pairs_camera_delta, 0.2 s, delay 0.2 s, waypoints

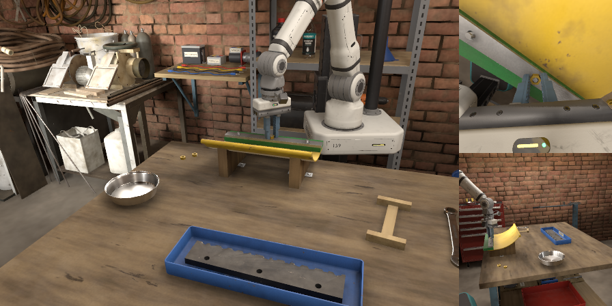R 136 -60 1128, 4 90 43, -94 18 -29, 18. Base. Camera 529, -4 -90 -43

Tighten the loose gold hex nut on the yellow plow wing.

position x=+0 y=+0 z=+0 rotation rx=+0.1 ry=+0.1 rz=+0.2 grip=+7 | base forward=+0 left=+0 turn_left=+0.0
